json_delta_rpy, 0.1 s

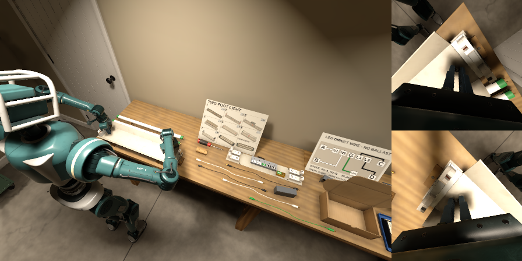R 397 -358 50, -1 -1 -100, -81 59 0, 13. L 394 151 50, -1 0 -100, 80 60 -1, 11. Base. Camera -146 -749 1050, 61 24 -76, 38 -92 1

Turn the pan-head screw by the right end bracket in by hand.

{"right": {"grip": 0.21}, "left": {"grip": 0.21}}
